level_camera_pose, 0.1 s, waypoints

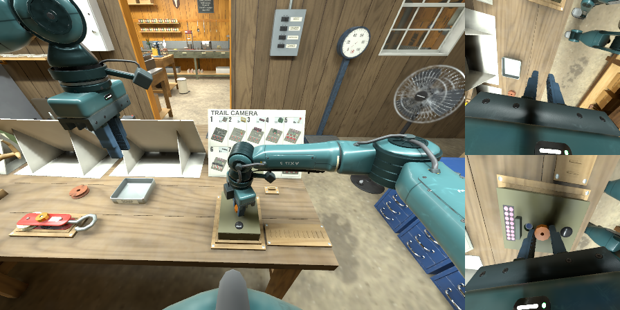R 20 458 320, -2 100 0, 34 1 -94, 28. L -233 194 277, -3 100 1, -1 1 -100, 18. Base. Head 0 37. Camera 1398, 0 61 80, 100 0 0
R505614330498600500534501406028 L442549319497600501499501400018 B500500500 E500500

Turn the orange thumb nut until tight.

R505614330499600500467500405016 E501500
